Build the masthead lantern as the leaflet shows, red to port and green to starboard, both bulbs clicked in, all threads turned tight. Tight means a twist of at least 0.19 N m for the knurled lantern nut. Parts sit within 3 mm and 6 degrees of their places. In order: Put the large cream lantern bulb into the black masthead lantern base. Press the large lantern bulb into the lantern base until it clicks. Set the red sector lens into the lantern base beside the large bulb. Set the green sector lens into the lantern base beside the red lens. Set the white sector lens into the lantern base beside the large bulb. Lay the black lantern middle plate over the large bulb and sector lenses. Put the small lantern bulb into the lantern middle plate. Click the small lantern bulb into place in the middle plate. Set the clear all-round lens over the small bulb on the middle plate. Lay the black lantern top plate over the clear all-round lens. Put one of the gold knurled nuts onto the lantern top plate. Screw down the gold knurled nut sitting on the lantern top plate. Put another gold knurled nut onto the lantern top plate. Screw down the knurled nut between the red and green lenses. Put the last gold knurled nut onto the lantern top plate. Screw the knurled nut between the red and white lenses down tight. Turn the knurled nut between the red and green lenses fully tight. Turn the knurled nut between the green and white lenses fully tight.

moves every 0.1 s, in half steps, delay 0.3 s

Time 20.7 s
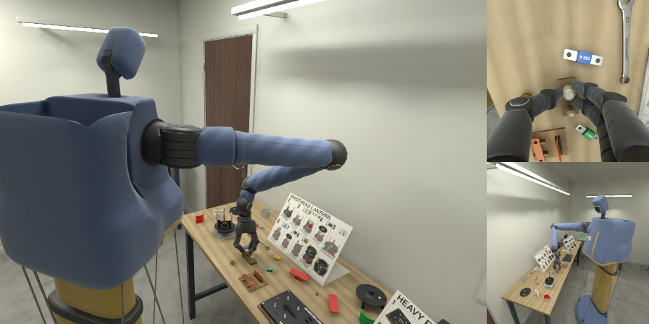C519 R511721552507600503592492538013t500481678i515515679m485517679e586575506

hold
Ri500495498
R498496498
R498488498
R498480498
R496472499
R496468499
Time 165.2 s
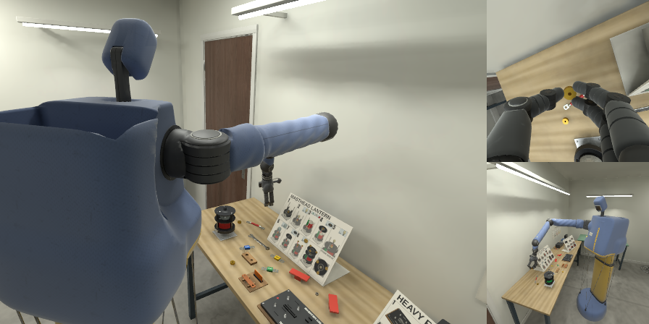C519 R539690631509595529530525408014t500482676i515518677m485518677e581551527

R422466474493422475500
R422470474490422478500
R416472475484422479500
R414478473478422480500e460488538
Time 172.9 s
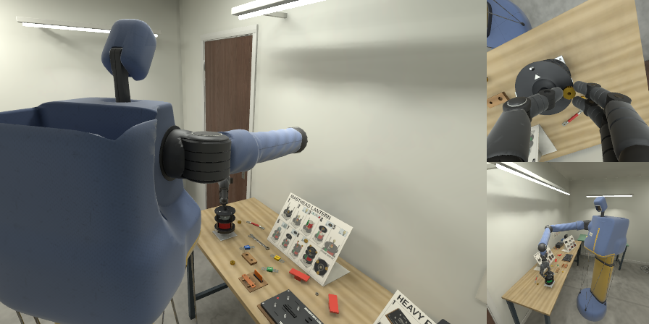C519 R478687615500600501475499597020t500479676i515520678m485521678e557571548

R498498498500398498500
R498496500500398498500
R498498500500398500500e492472510
R498498498500398500500
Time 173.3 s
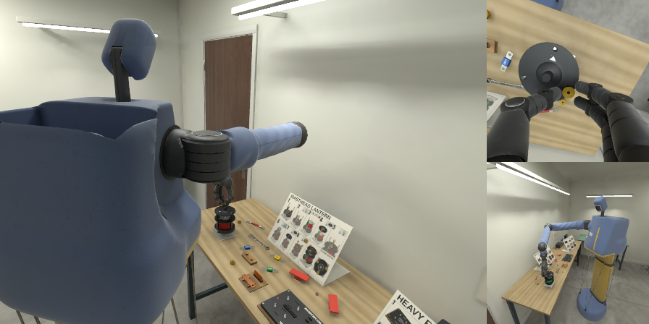C519 R479686615500600501417499556024t500476676i515522678m485523678e556565549

R498496498500398500500
R496494499500398498500e487472508
R496496499500396498500
R496498501500396498500e485464509
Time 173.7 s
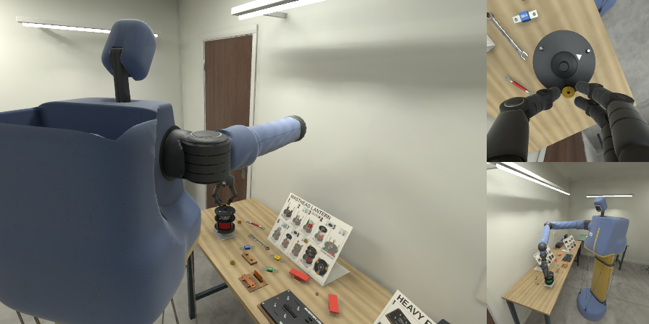C519 R479686616499600500401499486025t500475676i515523678m485523678e555558550

R498496500500404500500e491480506
R496496501502408500500
R497500496500406500500
R496498499500400498500
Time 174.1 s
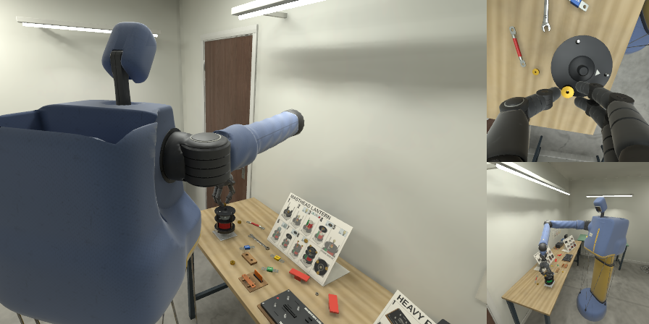C519 R479686616500600500436500423025t500475676i515523678m485523678e552552552

R496496499500396498500
R496496499502394500500e481466508
R495496497502394500500
R495496497500394500500
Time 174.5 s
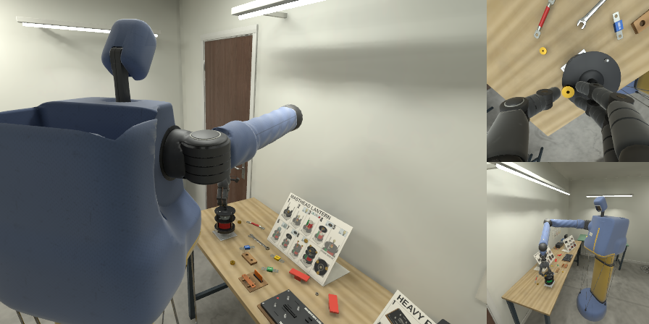C519 R478686616500600499500499400025t500475676i515523678m485523678e549547554

R497496496500394500500e473464509
R500500498500394500500
R497502496500394500500
R497504496500396498500t500505500i500496500m500496500
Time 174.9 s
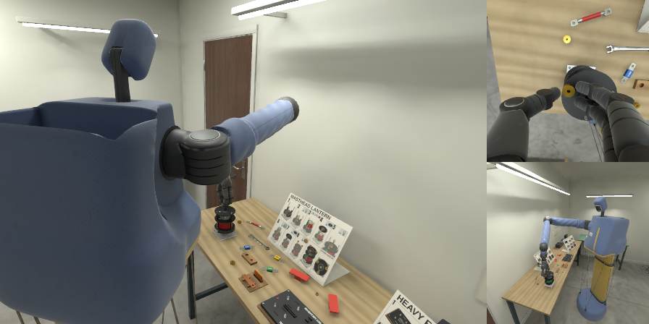C519 R478686616500600500569500428025t500475676i515523678m485523678e545538555

R497506496500394498500
R496506499500404500500i500496500m500496500
R498504498500440500500t500505500i500496500m500496500
R498500498t500499500i500496500m500496500e500508502
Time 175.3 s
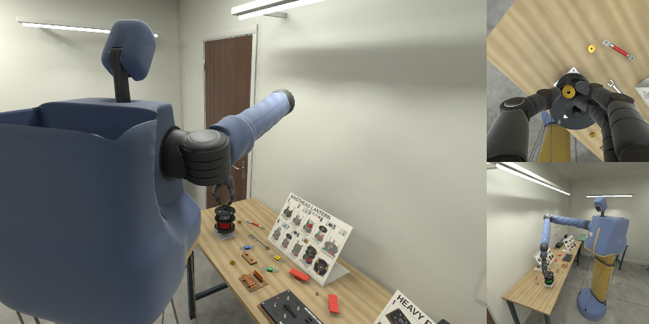C519 R478687616500600500600500495021t500478676i515521678m485521678e539531557

Rt500501500i500501500m500501500
R500500498500510500500t500504498i500498499m500498499e518524497
R498500498500546500500t500509497i500496498m500496498e528542495
R498498498500584500500t500506498i500497499m500497499
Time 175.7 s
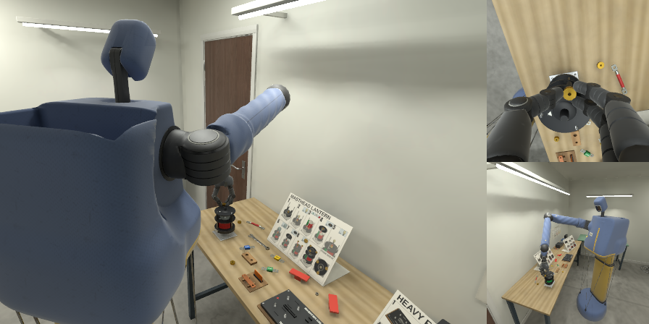C519 R478688616500600500595500531016t500480677i515518678m485518678e537530557

R498498500500604500500t500506498i500497499m500497499
R498498498500606500500t500507498i500496499m500496499
R500498498502606500500t500508497e523542494
R500498498502606500500i500495498m500495498
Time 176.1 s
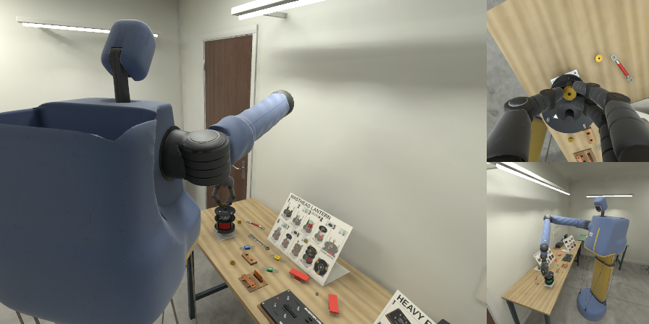C519 R478688616500600500600500492014t500481676i515518677m485518677e543538556

R498498498500606500500t500509496
R500498498500606500500
R499498496500606500500e519542492
R499498496500600500500m500496499
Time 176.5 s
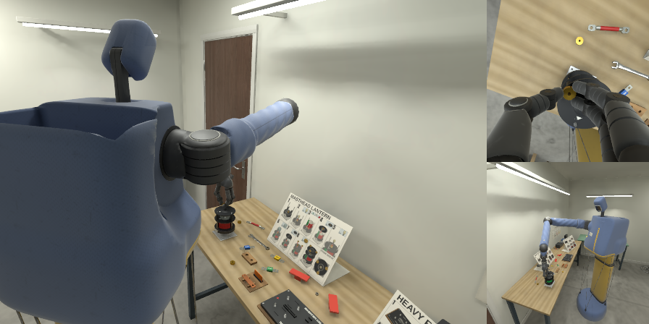C519 R478688616500600500566500425014t500481676i515517677m485516677e548546554

R499498496500594500500e509526496
R499496496500592500500e507520497
R497496494500598500500e507524497
R497498494500602500500
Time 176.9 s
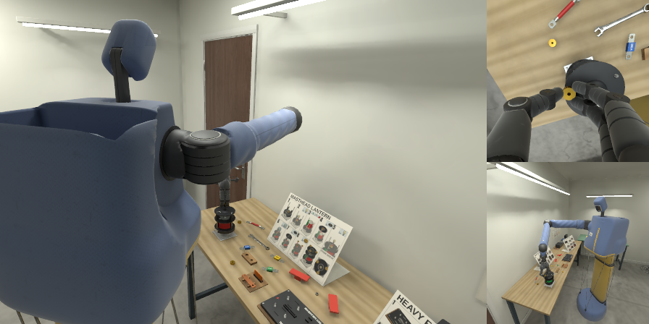C519 R478689616500600500499500400013t500481676i515517677m485516677e552554552

R497498494500604500500
R497498494500602500500
R497498494500602500500e507530495
R497496494500602500500
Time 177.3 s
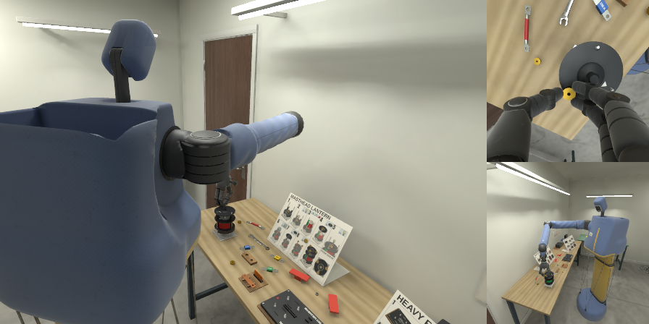C519 R479689616500600500434500425013t500481676i515517677m485516677e554559551

R495496495500602500500
R495496495500600500500e503532495
R495498495500600500500
R493498495500602500500
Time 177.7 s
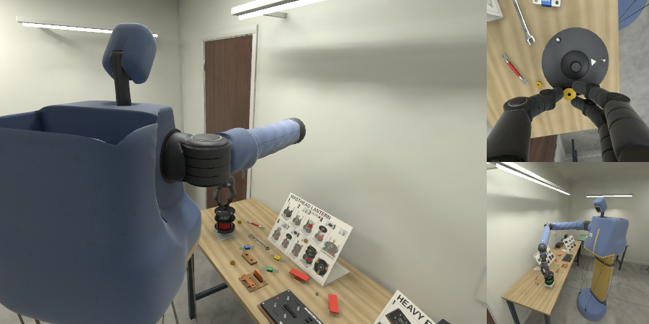C519 R479688616500600500401500489014t500481676i515517677m485517678e556566550

R493498495500602500500e505532493
R493498497500602502500
R493496497500600500500
R493498497500600500500e498526498
